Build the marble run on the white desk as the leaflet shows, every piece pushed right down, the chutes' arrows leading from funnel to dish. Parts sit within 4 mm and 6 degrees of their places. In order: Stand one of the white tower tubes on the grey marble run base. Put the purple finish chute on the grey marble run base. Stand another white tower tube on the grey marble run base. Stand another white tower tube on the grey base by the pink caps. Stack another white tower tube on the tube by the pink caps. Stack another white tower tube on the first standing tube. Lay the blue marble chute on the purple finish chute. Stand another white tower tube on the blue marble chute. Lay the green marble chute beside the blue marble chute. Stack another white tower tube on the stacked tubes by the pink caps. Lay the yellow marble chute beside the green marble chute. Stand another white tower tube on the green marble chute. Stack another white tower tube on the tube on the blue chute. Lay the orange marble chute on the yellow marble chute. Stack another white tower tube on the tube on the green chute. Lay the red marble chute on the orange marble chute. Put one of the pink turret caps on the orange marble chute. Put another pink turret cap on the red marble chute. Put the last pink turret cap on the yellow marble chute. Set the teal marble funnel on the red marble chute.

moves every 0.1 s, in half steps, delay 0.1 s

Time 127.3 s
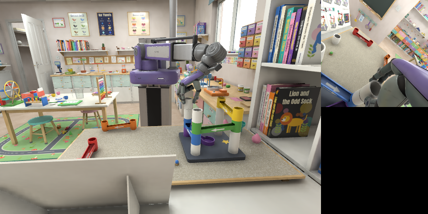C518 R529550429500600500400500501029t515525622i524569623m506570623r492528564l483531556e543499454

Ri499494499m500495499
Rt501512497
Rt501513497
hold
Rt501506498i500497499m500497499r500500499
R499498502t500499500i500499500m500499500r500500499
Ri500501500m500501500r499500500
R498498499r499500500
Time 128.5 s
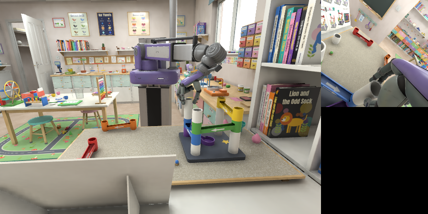C518 R529550429500600500400500501034t515522622i524571623m506572623r492528564l483531556e543499454

Rt500497500r499501506l500500505
Rr499503507l499500508
R499488502t500499500i500502500m501502500r499502509l500500510
R499472502t500496500i500504500m501504500l500501508
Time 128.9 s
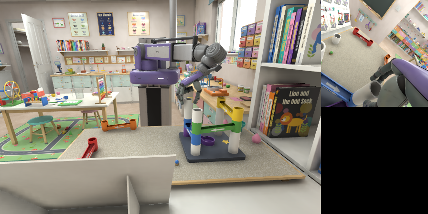C518 R529550429500600500400500501043t515519622i524576623m506576623r492530570l483531561e543499454

R491452502500502500500l500501506
R479436502500508500500l500501502
R455450505500516500500t501504500i500498500m500495500l500501502
R424486511501526498500t501504500
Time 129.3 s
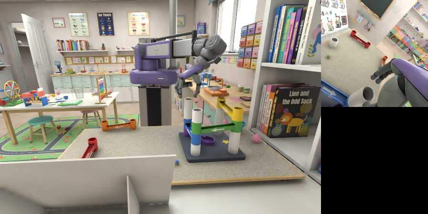C518 R527541429500600500400500503050t514515622i524580623m507580623r491531578l482532569e542492453

R407520516501534498500
R408542523500536500500t500502500i500497500m500499500
R414552529500536500500i500497500
R418548530498536499500
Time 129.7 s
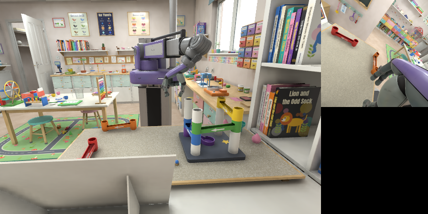C518 R508545433501600500404501528041t515519622i524577623m507574623r491531578l482532570e522496452

R419540528498538501500t500501500i499497500m500498500
R421532527499536502500i500499500m499500500
R422528525500536500500
R422526525500536500500m500501500
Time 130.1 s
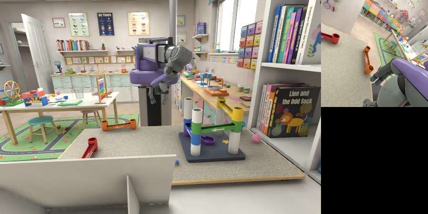C518 R491554439501600498415502553039t515520622i524574623m506574623r491531578l482532570e506502452

R426528526500536500500
R427534528500538500500
R429540529500536500500
R428546531499536502500
